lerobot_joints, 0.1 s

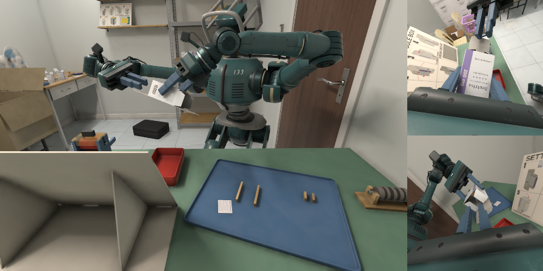R joints 106 43 -95 70 -9 66 -60, 549 -100 296, -2 98 -21, 97 -3 -24, 16. L joints 125 32 -106 89 -52 44 -44, 546 6 277, 37 -68 -63, -90 -10 -42, 59. Torso joints 250. Base. Camera 1014 382 424, -78 -44 -44, -48 88 -3
{"right_j1.pos": 105.8, "right_j2.pos": 42.7, "right_j3.pos": -95.2, "right_j4.pos": 70.4, "right_j5.pos": -8.5, "right_j6.pos": 66.4, "right_j7.pos": -60.3, "right_grip.pos": 14, "left_j1.pos": 124.7, "left_j2.pos": 32.1, "left_j3.pos": -105.9, "left_j4.pos": 88.7, "left_j5.pos": -52.3, "left_j6.pos": 44.1, "left_j7.pos": -44.2, "left_grip.pos": 53, "t1.pos": 250.1, "forward.pos": 0.0, "left.pos": 0.0, "turn_left.pos": 0.0}

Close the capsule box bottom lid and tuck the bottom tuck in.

{"right_j1.pos": 108.2, "right_j2.pos": 43.0, "right_j3.pos": -99.5, "right_j4.pos": 68.8, "right_j5.pos": -4.6, "right_j6.pos": 68.8, "right_j7.pos": -36.3, "right_grip.pos": 12, "left_j1.pos": 124.7, "left_j2.pos": 32.1, "left_j3.pos": -105.9, "left_j4.pos": 88.7, "left_j5.pos": -52.3, "left_j6.pos": 44.1, "left_j7.pos": -44.2, "left_grip.pos": 48, "t1.pos": 250.2, "forward.pos": -0.1, "left.pos": -0.1, "turn_left.pos": 0.0}
